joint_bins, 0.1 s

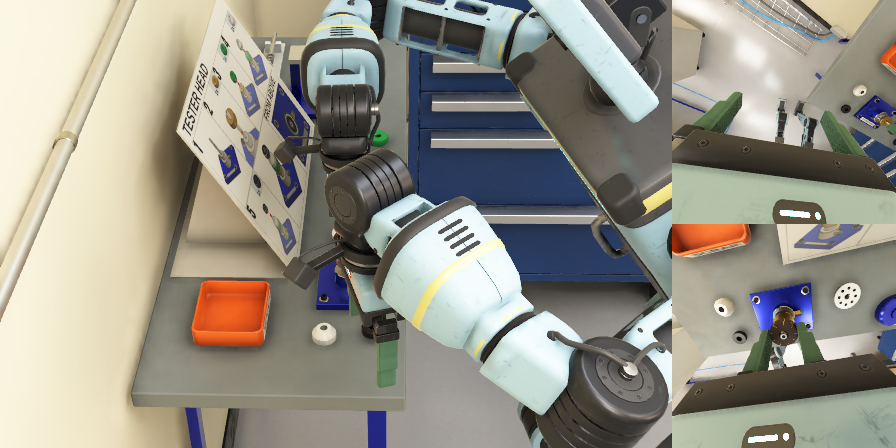R joints 132 39 -93 115 -82 89 -90, 453 -145 98, 0 0 -100, -24 -97 0, 36. L joints 131 38 -75 99 -79 109 -117, 508 190 211, 0 0 -100, 0 -100 0, 110. Torso joints 330. Base. Camera 743 1085 1091, -17 -77 -61, -97 24 -3

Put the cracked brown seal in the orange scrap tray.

133 127 130 124 133 132 126 60 128 128 128 128 128 128 128 255 129 128 128 128
